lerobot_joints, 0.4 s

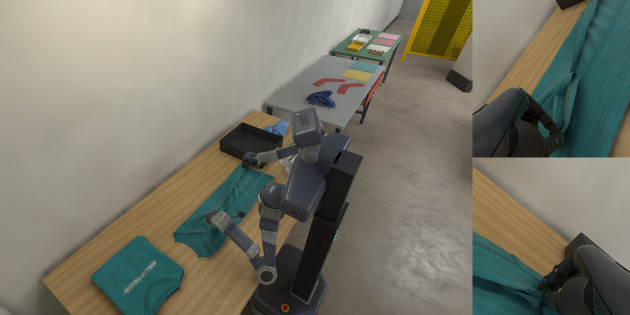R joints 73 67 -113 119 4 -56 74, 492 -220 836, 35 0 -94, 94 0 35, 0, tips 14 42 125, 25 51 126, 6 53 126, -10 43 56, -22 42 51. L joints 107 28 -74 129 63 -97 -31, 338 272 871, 7 -3 -100, -83 55 -7, 0, tips 16 -39 123, 17 -53 124, 7 -45 62, -10 -43 56, -22 -42 51. Torso joints 507. Base. Camera -198 873 1987, 44 -63 -64, -82 -57 0
{"right_j1.pos": 72.7, "right_j2.pos": 66.7, "right_j3.pos": -112.6, "right_j4.pos": 119.1, "right_j5.pos": 3.6, "right_j6.pos": -55.6, "right_j7.pos": 74.0, "right_grip.pos": 0, "right_thumb_x.pos": 14.0, "right_thumb_y.pos": 41.6, "right_thumb_z.pos": 124.5, "right_index_x.pos": 25.0, "right_index_y.pos": 50.9, "right_index_z.pos": 126.0, "right_middle_x.pos": 6.1, "right_middle_y.pos": 53.4, "right_middle_z.pos": 126.4, "right_ring_x.pos": -10.4, "right_ring_y.pos": 42.8, "right_ring_z.pos": 55.9, "right_little_x.pos": -21.9, "right_little_y.pos": 41.8, "right_little_z.pos": 50.6, "left_j1.pos": 107.2, "left_j2.pos": 27.9, "left_j3.pos": -74.2, "left_j4.pos": 129.1, "left_j5.pos": 62.7, "left_j6.pos": -96.9, "left_j7.pos": -31.2, "left_grip.pos": 0, "left_thumb_x.pos": 16.0, "left_thumb_y.pos": -39.3, "left_thumb_z.pos": 123.1, "left_index_x.pos": 16.7, "left_index_y.pos": -52.8, "left_index_z.pos": 124.0, "left_middle_x.pos": 6.7, "left_middle_y.pos": -44.6, "left_middle_z.pos": 62.5, "left_ring_x.pos": -10.2, "left_ring_y.pos": -42.9, "left_ring_z.pos": 56.1, "left_little_x.pos": -22.0, "left_little_y.pos": -41.8, "left_little_z.pos": 50.9, "t1.pos": 506.9, "forward.pos": 0.0, "left.pos": 0.0, "turn_left.pos": 0.0}

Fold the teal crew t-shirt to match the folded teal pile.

{"right_j1.pos": 72.8, "right_j2.pos": 66.8, "right_j3.pos": -112.5, "right_j4.pos": 119.2, "right_j5.pos": 3.7, "right_j6.pos": -55.6, "right_j7.pos": 74.0, "right_grip.pos": 0, "right_thumb_x.pos": 20.5, "right_thumb_y.pos": 81.4, "right_thumb_z.pos": 101.1, "right_index_x.pos": 17.8, "right_index_y.pos": 29.7, "right_index_z.pos": 115.5, "right_middle_x.pos": 4.1, "right_middle_y.pos": 32.1, "right_middle_z.pos": 113.4, "right_ring_x.pos": -10.7, "right_ring_y.pos": 43.1, "right_ring_z.pos": 55.8, "right_little_x.pos": -21.5, "right_little_y.pos": 41.8, "right_little_z.pos": 50.5, "left_j1.pos": 104.1, "left_j2.pos": 30.5, "left_j3.pos": -71.2, "left_j4.pos": 129.7, "left_j5.pos": 64.9, "left_j6.pos": -97.3, "left_j7.pos": -28.2, "left_grip.pos": 0, "left_thumb_x.pos": 20.3, "left_thumb_y.pos": -74.4, "left_thumb_z.pos": 103.7, "left_index_x.pos": 23.7, "left_index_y.pos": -21.1, "left_index_z.pos": 103.5, "left_middle_x.pos": 6.7, "left_middle_y.pos": -44.7, "left_middle_z.pos": 63.0, "left_ring_x.pos": -10.3, "left_ring_y.pos": -43.2, "left_ring_z.pos": 56.0, "left_little_x.pos": -21.6, "left_little_y.pos": -41.8, "left_little_z.pos": 50.8, "t1.pos": 506.7, "forward.pos": 0.0, "left.pos": 0.4, "turn_left.pos": 0.0}
